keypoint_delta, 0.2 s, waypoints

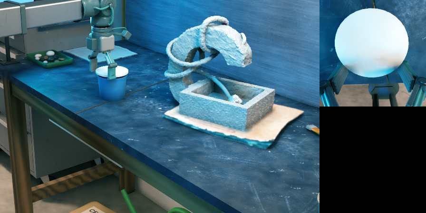R -171 527 1577, 0 100 0, 64 0 -77, 91. Camera 613, 1 37 93, 100 -2 0

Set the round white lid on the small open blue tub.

R500506500503500497497500503
